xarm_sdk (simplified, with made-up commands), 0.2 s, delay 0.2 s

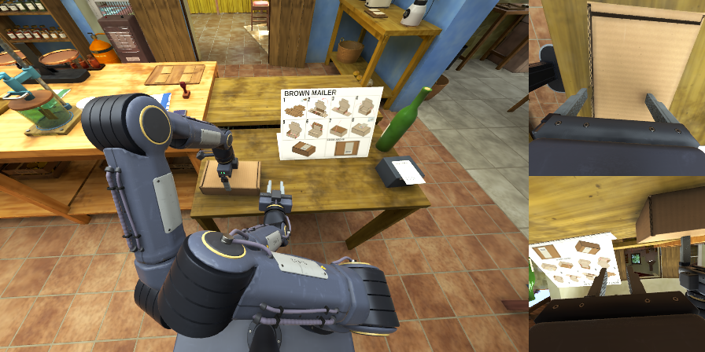R 417 -28 125, 96 -3 -27, 4 100 3, 34. L 480 166 77, -1 -1 -100, 100 0 -1, 107. Base. Head 2 54. Camera 43 3 705, 58 2 -81, 4 -100 0
right.set_servo_cartesian([417.3, -28.2, 125.4, 173.5, 74.5, 171.4])
right.set_gripper_position(266)
left.set_servo_cartesian([479.6, 166.4, 77.2, -179.5, 0.4, 89.9])
left.set_gripper_position(827)
base.move(0.0, 0.0, 0.0)
head.move(2.0, 54.4)

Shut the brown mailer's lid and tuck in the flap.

right.set_servo_cartesian([435.4, -89.6, 132.5, 146.4, 70.6, 143.6])
left.set_servo_cartesian([501.1, 174.0, 122.0, -184.1, 0.4, 90.0])
left.set_gripper_position(518)
head.move(2.1, 54.4)
